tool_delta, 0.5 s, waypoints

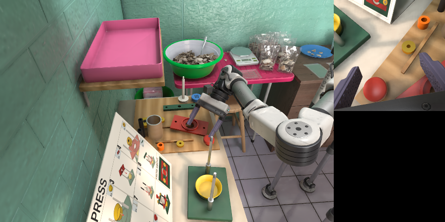R 96 596 583, -53 65 -54, -75 -6 66, 87. Base. Camera 678, -3 65 76, 100 5 0

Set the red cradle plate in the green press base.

R451591452537500462500 B500500500
